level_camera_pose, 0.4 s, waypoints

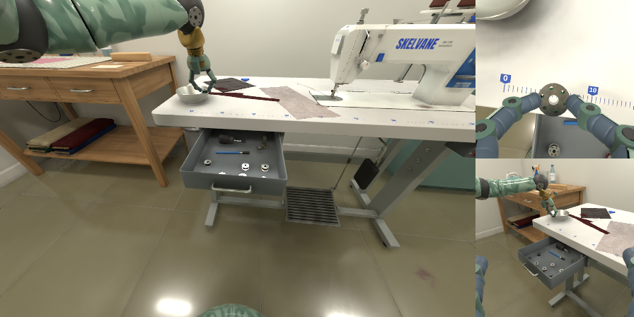R 319 -48 45, -67 7 73, 73 -4 68, 83, tips 0 -50 96, 0 49 97. L -95 128 481, 2 92 40, 100 0 -4, 15, tips 0 12 96, 0 -13 96. Camera 308, 0 62 78, 100 0 0
R580488261433507573573496568083t500500500i500500500 L476532370502592540600500496015t500500500i500500500

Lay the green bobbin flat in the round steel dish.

L461533398495591541599500511000t500491496i500516493
